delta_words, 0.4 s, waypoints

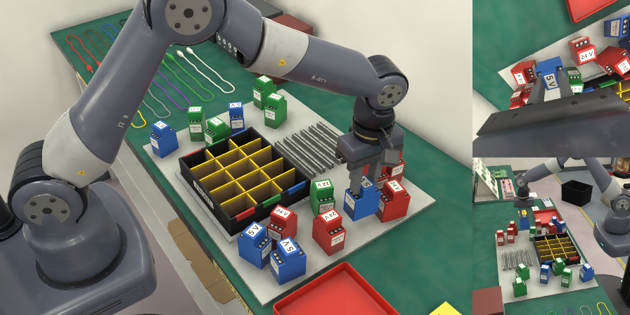R 199 627 633, 0 100 1, -92 0 -39, 27. Base. Camera 756, -5 65 76, 100 7 0

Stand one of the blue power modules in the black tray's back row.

R left 47 up 61 away 32 ccw 3 close 27 B500500500
